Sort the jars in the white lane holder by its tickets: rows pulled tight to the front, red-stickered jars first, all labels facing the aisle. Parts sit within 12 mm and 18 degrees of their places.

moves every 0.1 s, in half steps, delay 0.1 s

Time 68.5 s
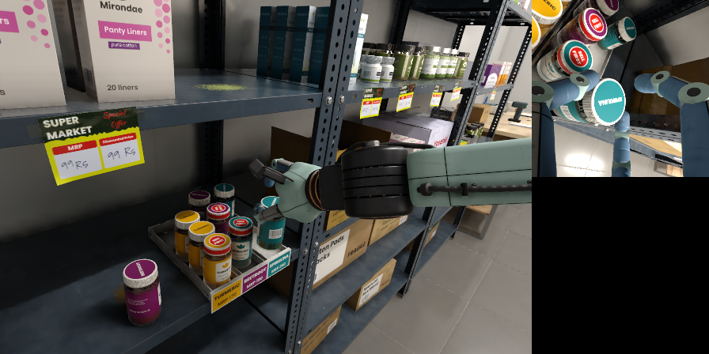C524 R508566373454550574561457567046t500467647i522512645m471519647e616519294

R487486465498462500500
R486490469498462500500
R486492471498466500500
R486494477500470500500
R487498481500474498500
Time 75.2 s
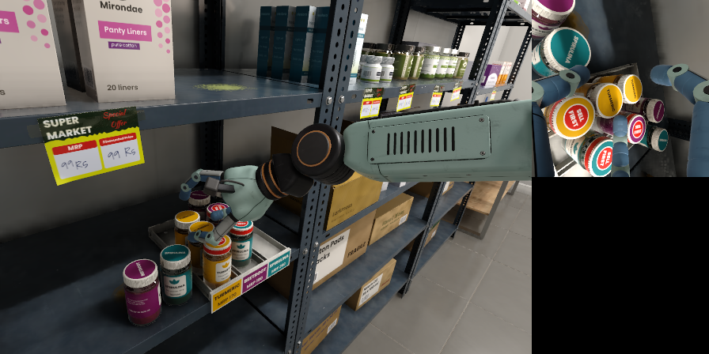C524 R477574367427561531506460592069t500458646i537521646m463521646e594519302

R515500513496532494500
R517500513496534494500
R517502515496536496500
R517502517496538496500
R519502517496540496500
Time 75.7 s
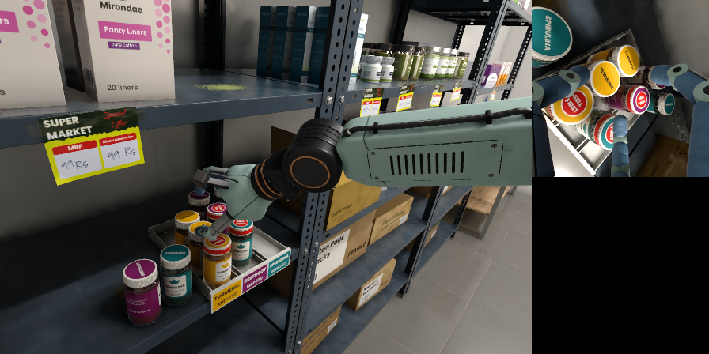C524 R482575371444566550533463587069t500458646i537521646m463521646e594519303

R519502515498538496500
R519502515498538496500
R519504517496540498500
R519504517496540498500
R517504515496538498500
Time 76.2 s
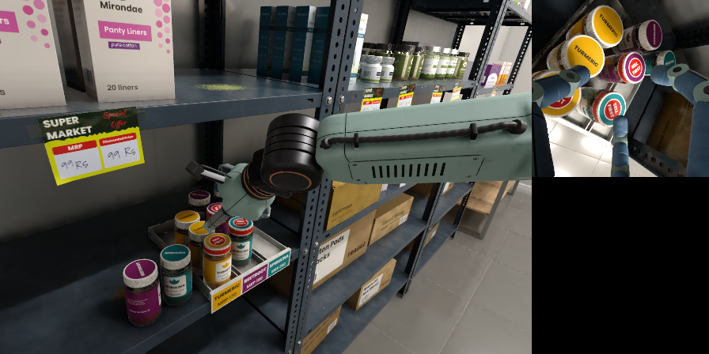C524 R488576376467569565561464570069t500458646i537521646m463521646e589520306

R517504515496538498500
R519506515496540498500
R517508515496538498500
R515506513496532500500
R511506511498526500500
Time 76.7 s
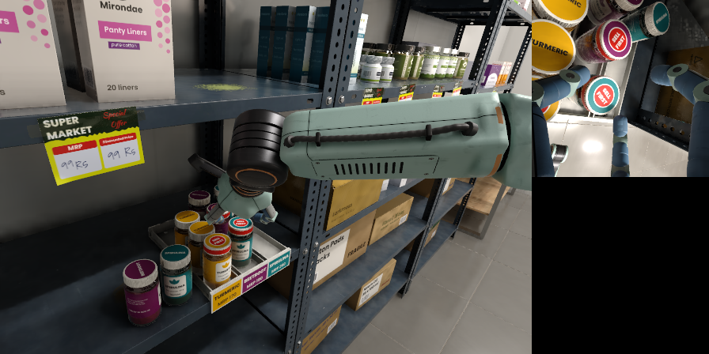C524 R493577380491572569581465547069t500458646i537521646m463521646e580522308

hold
R502502500500504500500
hold
hold
R498510504
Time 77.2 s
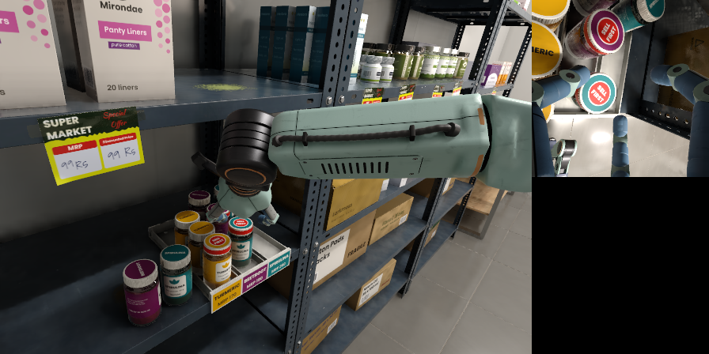C524 R494578381495572569584465542069t500458646i537521646m463521646e579523309

R497522508
R498524506
R500522502
hold
R500504500
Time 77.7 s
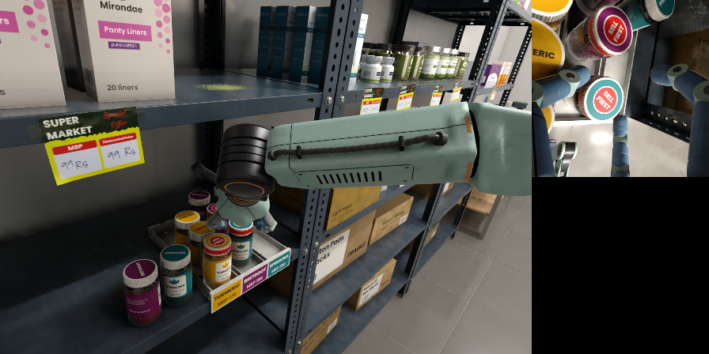C524 R494583382495572569584465542069t500458646i537521646m463521646e577523310

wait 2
R500502500t500512500i490494500m510494500
R500504500
Rt500512500i490494500m510494500
R500498500t500501500i493496500m501499500
R500488500500496498500t500503499i498499499m504496498
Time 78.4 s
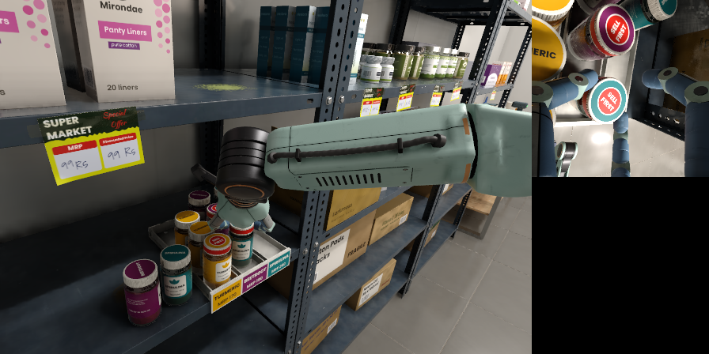C524 R494583382495572569584465542051t500467647i527515646m469519647e577523310

R502478498500492498500t500505498i497498498m508494497
R504474498500482500500m508494497
R508474501498472500500t500508498i496498499m508493498
R519480508498468500500
R527488514500466502500i498499500
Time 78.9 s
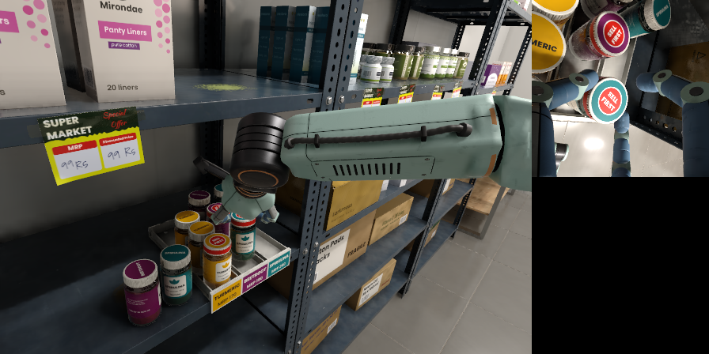C524 R495578382485573567576465555047t500467647i523513645m471519646e586521307

R534496523500464502500m507492498
R538500525500464500500
R536502525500468500500
R534504523500472500500
R525504518502478500500
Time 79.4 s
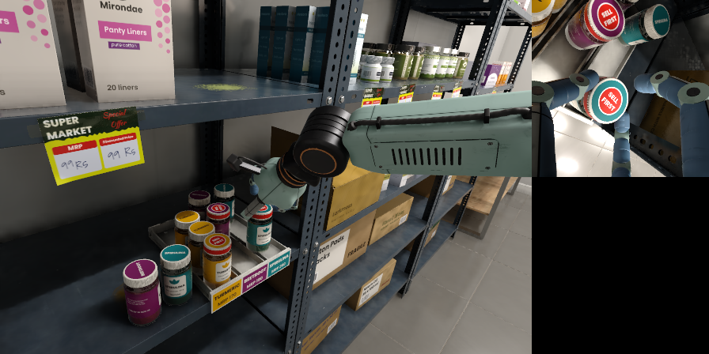C524 R503577387465572560557466575046t500467647i521512645m471519647e595519301

R517502513502484500500
R511500509500492498500m506491498
R506500504500496498500
R502500502
hold
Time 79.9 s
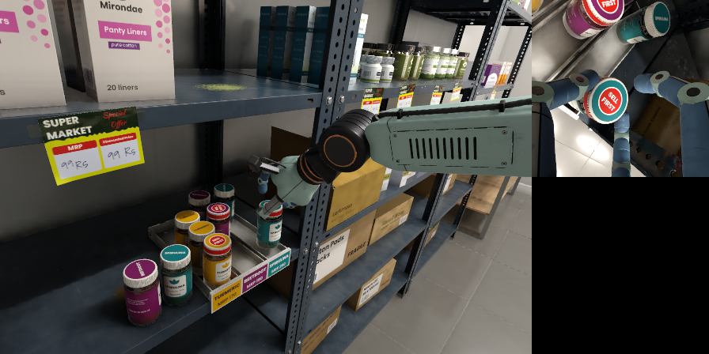C524 R507578390458572555547465581046t500467647i521512645m470519647e596518298

hold
hold
R500506498500500502500
R502512496
R502514496
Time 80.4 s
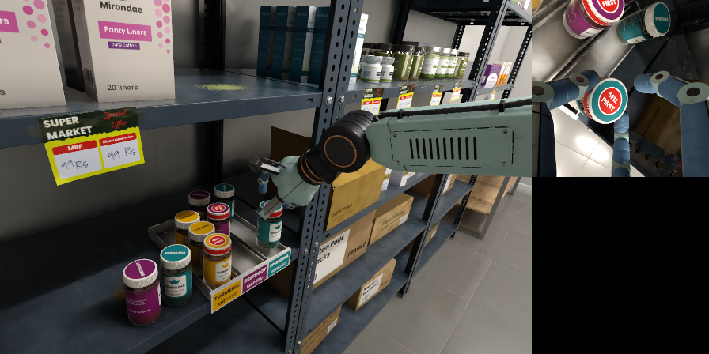C524 R507579390457572555547465581046t500467647i521512645m470519647e597518297

R500516496
R502514496
R504514496
R504512496
R502508498
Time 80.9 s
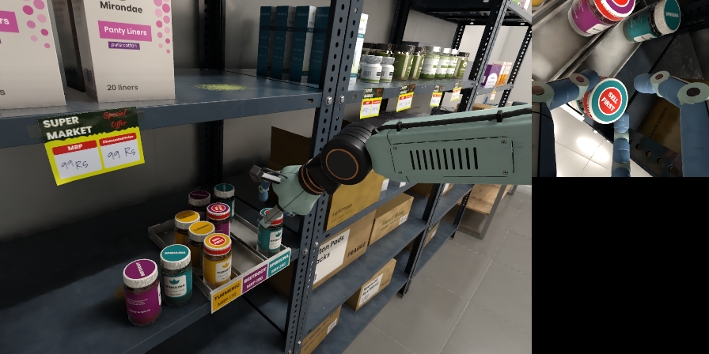C524 R508583389457572555547465581046t500467647i521512645m470519647e597518297

R502504498
hold
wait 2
Rt500504499m503495499
R500498500t500501500m500500501
Rt500498500i502501500m498501500
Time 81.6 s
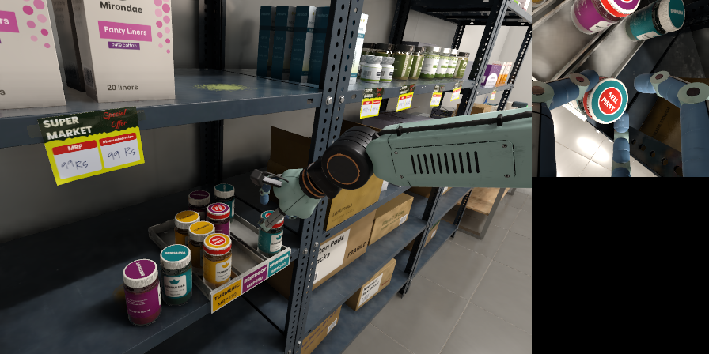C524 R508583389457572555547465581047t500467647i521512645m470519647e597518297

R500496500t500496500i504502500m496502500
R500486500502498500500t500490500i512507501m492504499
R498476500i513507501m493503499
R492464499502498502500t500495499i511506501m497500499
R484460501504496502500t500499500i506504501
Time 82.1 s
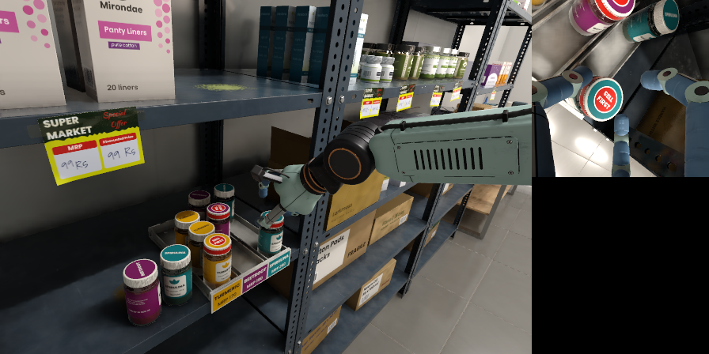C524 R508579389457571555546465581067t500457647i532518646m462523647e598518296

R468470502504490502500i503502501
R452486504502484504500
R431500511502478504500
R417510514504474502500
R421516516504474502500
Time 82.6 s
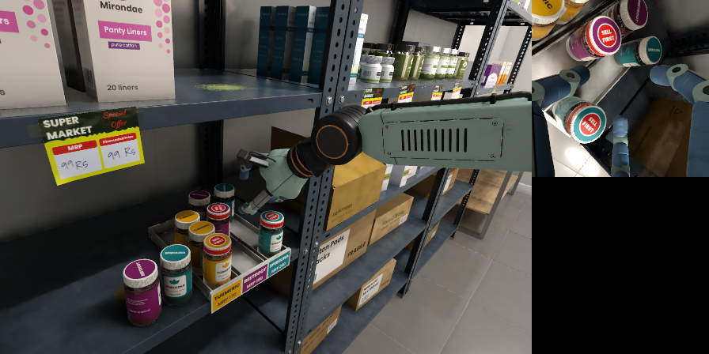C524 R494574390447568550535464586069t500457647i536521647m463522646e590520303

R433516515502476504500
R451512512502482504500
R469506508502490502500
R484502503500494500500
hold
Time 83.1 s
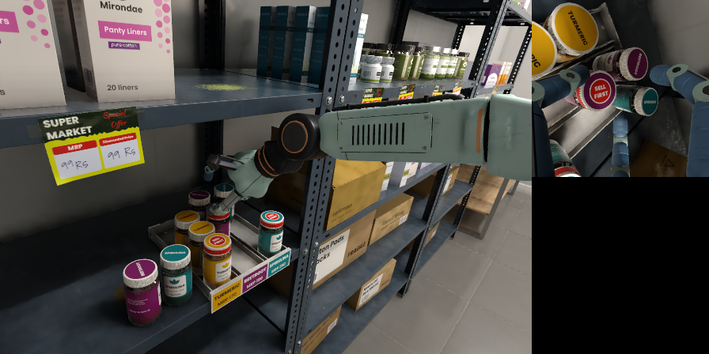C524 R480577393439567542521462590069t500457647i536521647m463522646e582522310

hold
hold
R498510502
R494520506500498502500
R494524504
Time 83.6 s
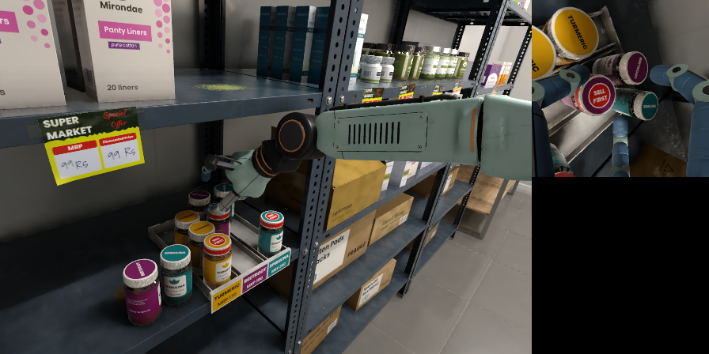C524 R480578393438567541520463591069t500457647i536521647m463522646e582522311

R498522502
R500514500
hold
hold
hold
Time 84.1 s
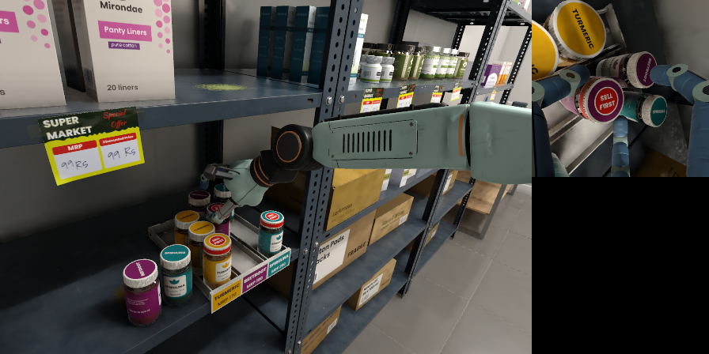C524 R479583394438567541520463591069t500457647i536521647m463522646e581523312

R500502500t500512500i490494500m510494500
hold
R500502500t500513500i490494500m510494500
R500500500t500502499i499499500m501499500
R502492498500504500500t500504498i497499499m505496498
R506482494500510498500t500505497i496498498m507493497
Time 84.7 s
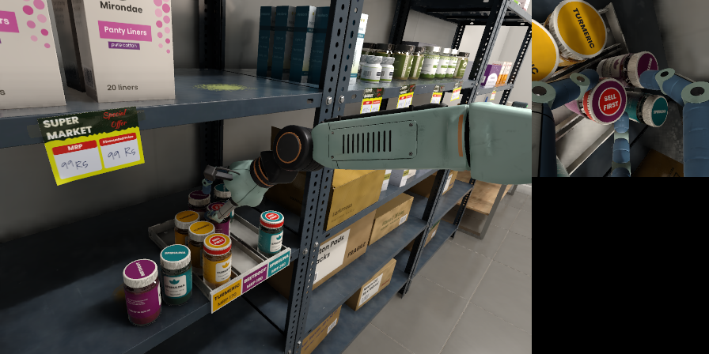C524 R479583394438567541520463591052t500466647i527515647m469520647e581523311

R511482489500520498500t500508498i494497498m509493497
R513486485500528500500m507493498
R513490483500532500500
R515492483500534500500
R515494485500534500500
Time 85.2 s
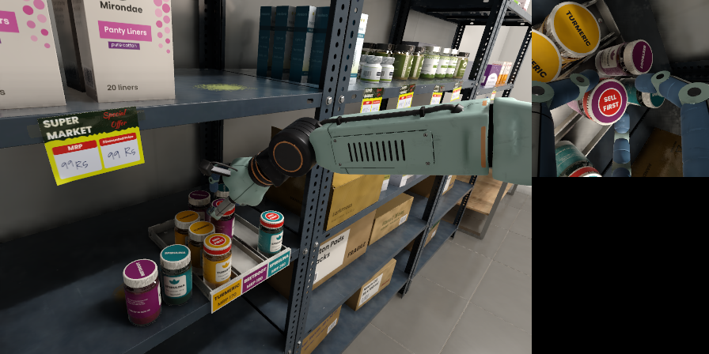C524 R482580391448567552537463585047t500467647i522513645m470520646e584522309

R517494483500536500500
R517494483500538500500
R515496483500538500500
R515498485500536500500
R517498483500536500500
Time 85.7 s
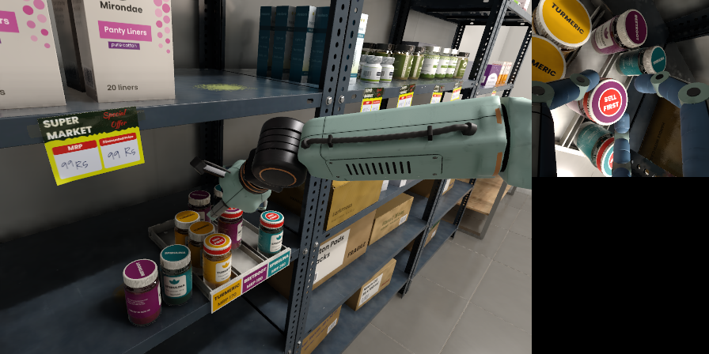C524 R487578387470567568565463566046t500467647i521513645m470520647e583522308

R517498483500536500500
R513500483500536500500
R513500483500536500500
R515500483500536500500
R515500483500536500500m506491498
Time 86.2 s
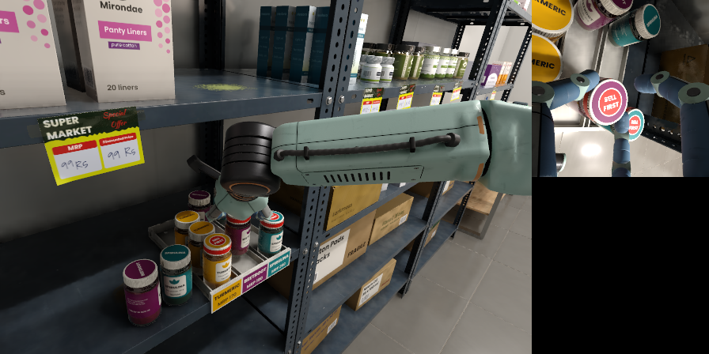C524 R493578382494567574584463540046t500467647i521513645m470520647e577523309

R513500483500534500500
R509500487500528498500
R507500490500520498500
R504500494500514500500
R504500496500510500500
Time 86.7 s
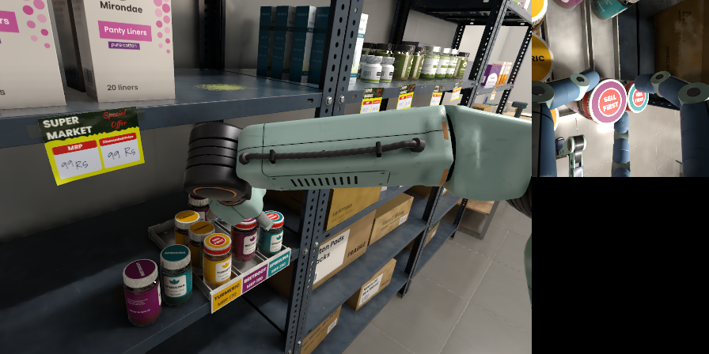C524 R496578378513567573591463517047t500467647i521513645m469519647e570526310

hold
hold
hold
R500504500
R500508500496500498500
R500510502
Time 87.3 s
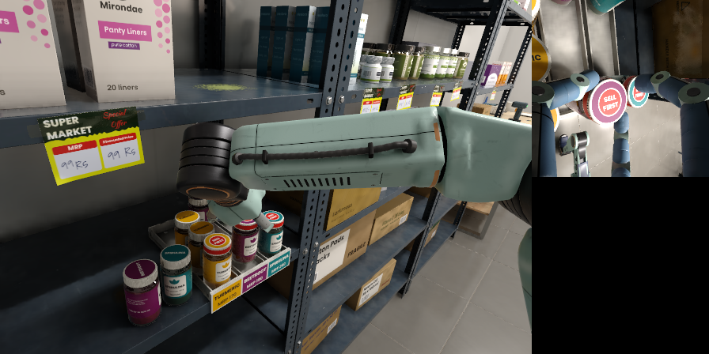C524 R496578378516567573592463514047t500467647i521513645m469519647e569526310

R500510500
R500510498
R500512498
R502512498
R504510498
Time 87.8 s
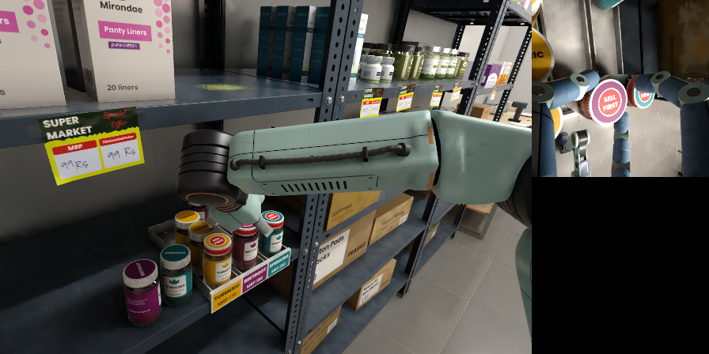C524 R497581378516568572591462515047t500467647i521513645m469519647e569526311

R504508496498500500500
R502508496
R502506498
hold
hold
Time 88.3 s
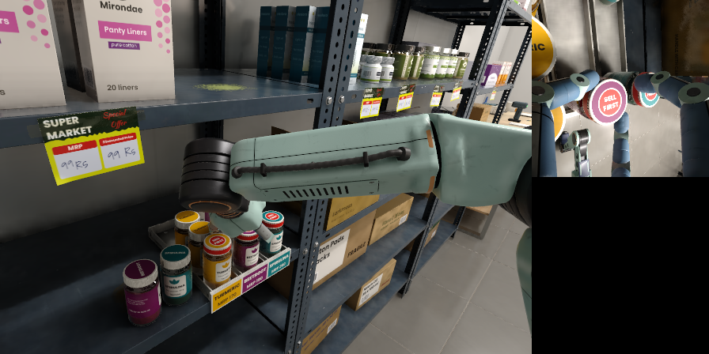C524 R497583377517568571591462515047t500467647i521513645m470519647e570526311

R500500500t500505499m506493498
R500498500t500502499m502497499
Rt500499500i501500500m499500500
R500496500t500497500i503502500m498501500
R502486502502498500500t500496500i505503500m496502500
R504476504506494500500t500491500i512507501m492504500
R507468511510490499500t500493500i512507502m494503500
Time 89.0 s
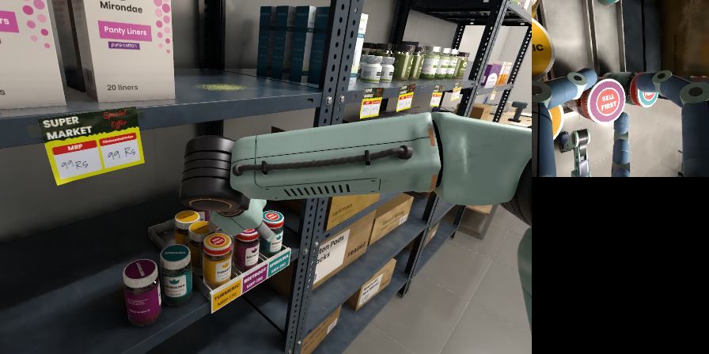C524 R497581378516567572591462516054t500463647i525514645m467521647e571525310

R504466520514484497500m498500500
R488478529516482497500t500499500i505503501
R469490534518480499500i503501500
R446502544518476499500i502501500
R432508555518472501500
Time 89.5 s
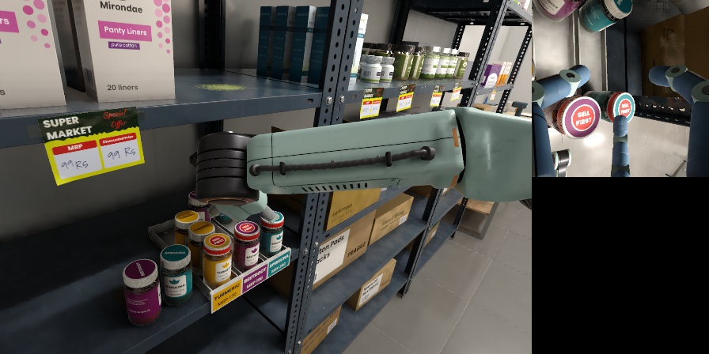C524 R493575385504556583587458524069t500457647i536521647m463522647e572525310

R423512560514472503500
R423510560510474503500
R429506559504476502500
R438504553500480502500
R457502537498486500500
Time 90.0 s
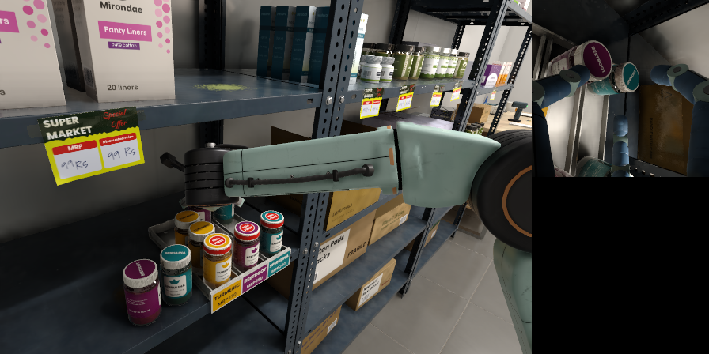C524 R473577401484549586580456540069t500457647i537521646m463521647e561531316

R472500524498490500500
R487498513
hold
R500500500
hold
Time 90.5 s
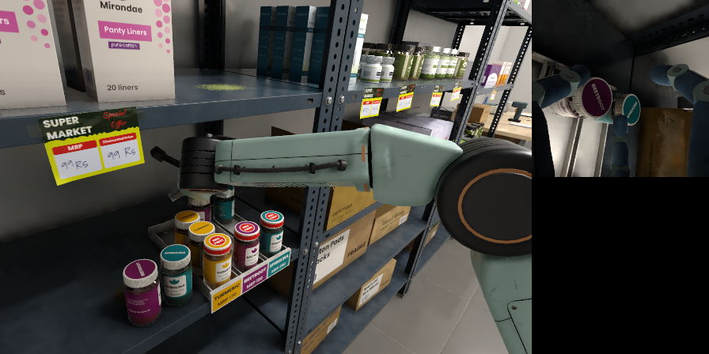C524 R468577406479550584578456545069t500457647i537521646m463521647e559533318

R500502500
R500510504
R499518508
R499522508
R498522502
R500514500
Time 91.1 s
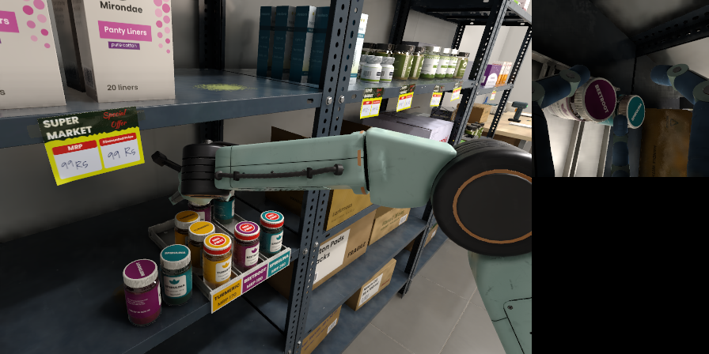C524 R468581407479550584578457545069t500457647i537521646m463521647e558534319

hold
hold
hold
R500502500t500506500i495497500m505497500
Rt500512500i490494500m511494500
R500502500t500513500i490494500m511494500
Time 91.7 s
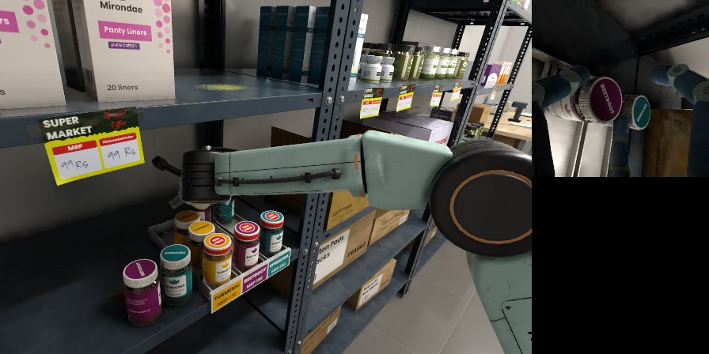C524 R468582407479550584578456545068t500458647i536521647m464521647e558534319

R500500500t500513500i490494500m511494500
R502490496500496502500t500502499i499500500m503497499
R507482492500492502500t500504497i497498498m507493496
R515478485502482500500t500504497i498499498m508491496
R522480480502470500500t500509498i494497498m510491497
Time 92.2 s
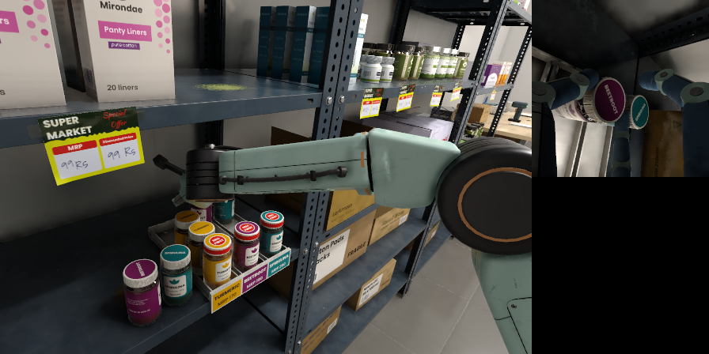C524 R468580407476550583577457548050t500466647i526515646m470519647e560532318

R526480476500466500500t500510498m508492498
R526482476498464500500
R526482476496464498500
R526484478494464496500t500508498m508490497
R522486480494468496500
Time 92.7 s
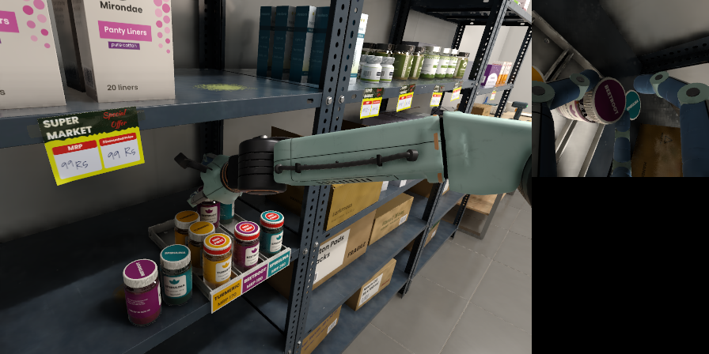C524 R475575399450551570556457571045t500467647i520512644m472520647e579523311

R519490483496472498500
R515496485498476498500
R515498485498478498500
R513502485498480498500m507489497
R513504487500482500500
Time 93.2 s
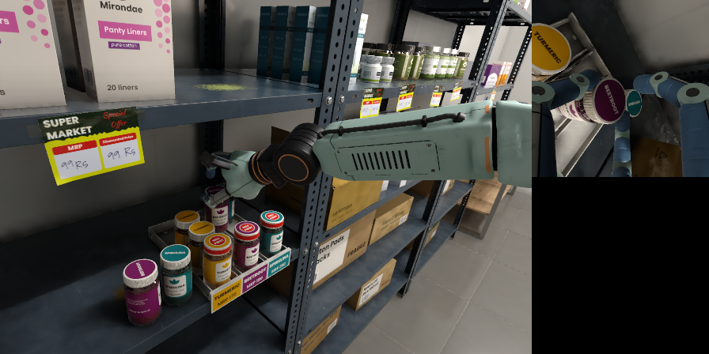C524 R479574395437554556538458583045t500467647i520512644m472520647e585521308

R513506487500484500500
R513508487500484500500
R513510485502484502500
R515510485502484502500
R513508487502484502500
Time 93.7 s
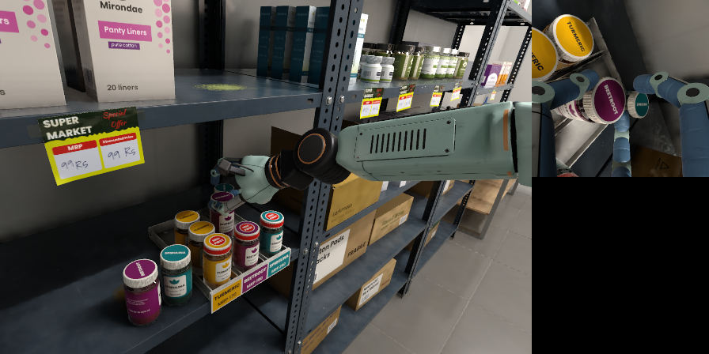C524 R482576390428552545523458587045t500467647i520512644m471519647e589520305

R511506489502486504500
R507504492502490504500
R504502496502494502500
R502502496
hold
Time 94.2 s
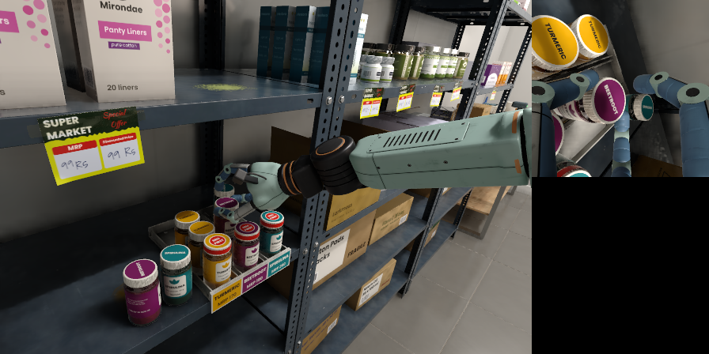C524 R484577388422550538516457589045t500467647i520512644m471519647e590520303

hold
hold
R500506498498500498500
R498512496
R498516498498500498500
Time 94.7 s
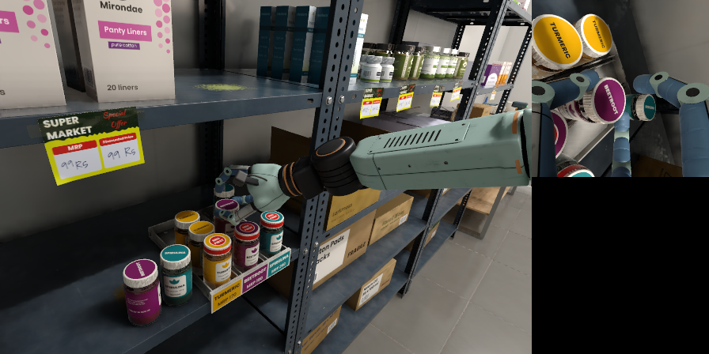C524 R484578387423551538516457589045t500467647i520512644m471519647e590520304

R500518500
R500516500
R500514500
R500510500
R500508500
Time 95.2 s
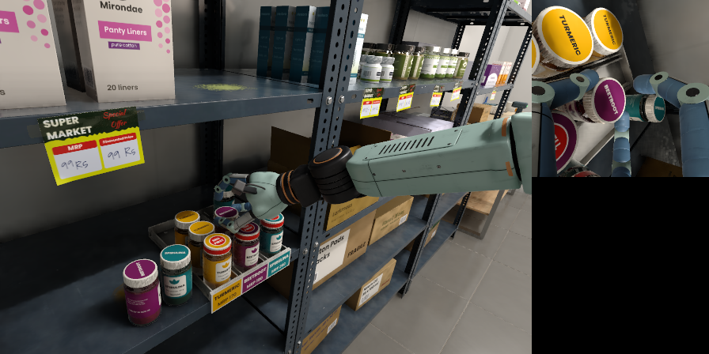C524 R484582387423551538515458589045t500467647i520512644m471519647e589520305

hold
R500502498
hold
hold
R500500500t500506499m506493498
R500498500t500502499m502497499
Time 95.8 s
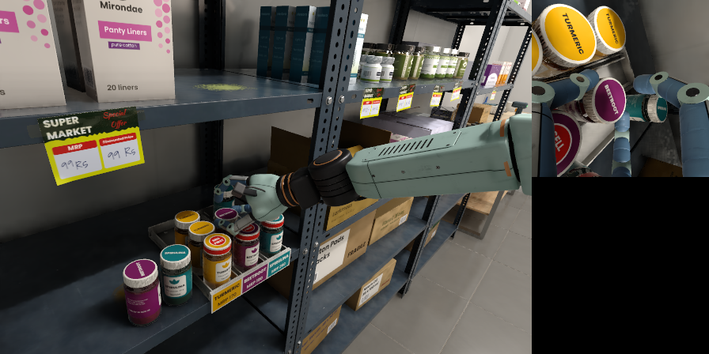C524 R484583387423551538515458589045t500467647i520512644m471519647e589520305

Rt500499500i501501500m499500500
R500496500t500497500i503502500m497501500
R502486502500498500500t500495500i505503500m496502500
R506476502500494500500t500490499i513507501m491504499
R512464503500486500500t500493500i513507502m494502500
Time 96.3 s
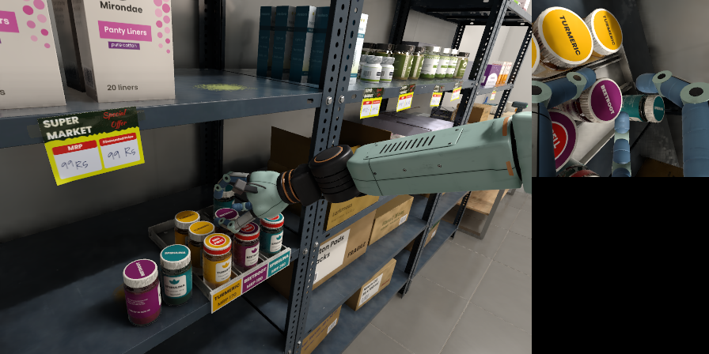C524 R485580387422551536514458590057t500461647i525515645m466522647e589520304

R516456501500478500500t500496500m497500500
R509466491500474500500i506503501m500499500
R496478478500470502500t500501500
R483490465500466502500
R473498454500464502500
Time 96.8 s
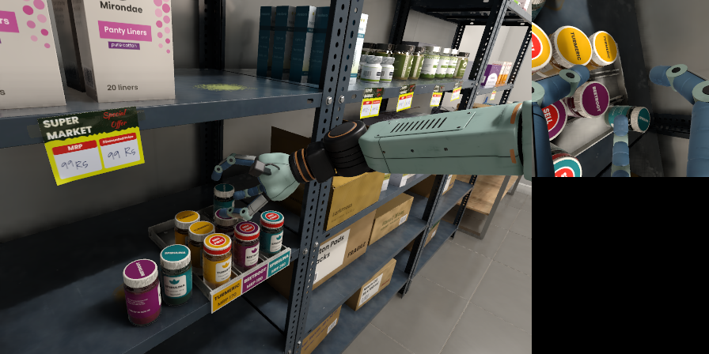C524 R485572382415551515491457590069t500457647i536521646m463522647e588520305

R466504445500462504500
R462508445500462504500m500499500
R462510445500462504500
R462512445500464504500
R462512447500464504500
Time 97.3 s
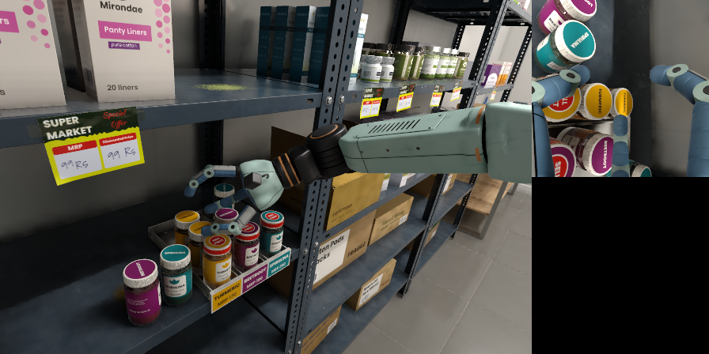C524 R476574368413548488464456583069t500457647i536521646m463521647e584522310

R464512451500462502500
R465512457498462502500
R467512457498462504500
R469510461498464504500
R469508465500464502500
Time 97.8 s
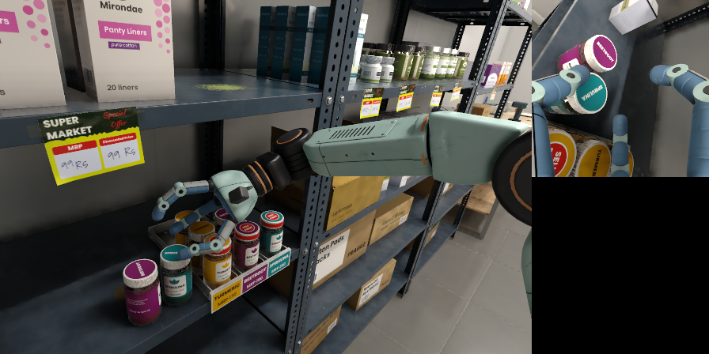C524 R466577353423546456437456564069t500458647i536521646m463521647e573528321

R470506470500464500500
R472502470500464498500
R472498470502464498500
R472498472504464496500
R478498478504470496500
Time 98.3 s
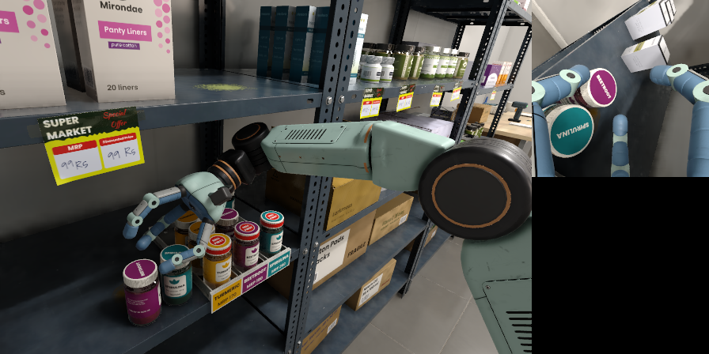C524 R459577344443549434418456538069t500458647i536521646m463521647e559538329

R483498483502480498500
R493496489500490500500
R498498498500496500500
hold
hold
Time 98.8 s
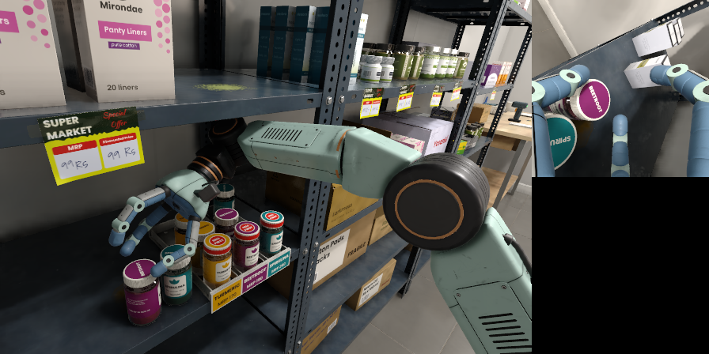C524 R457577342451550429414457529069t500458647i536521646m463521647e555542332

R498512498
R496522496500502500500
R496526498
R500522498
R500514500
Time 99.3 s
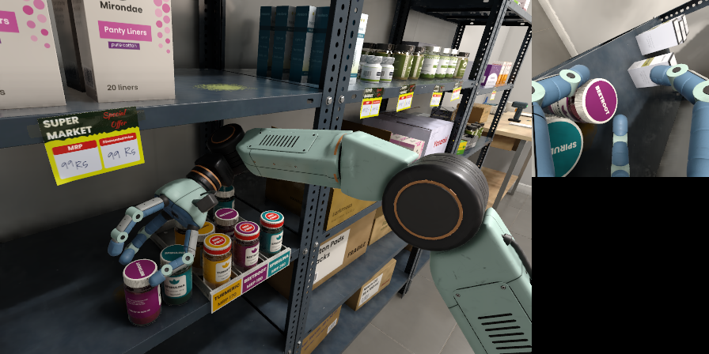C524 R456582342450550429415457530069t500458647i536521646m463521647e555542331

hold
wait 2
Rt500513500i490494501m511494500
R500502500
Rt500513499i490494500m511494499
R500500502t500502499i498499499m502498499
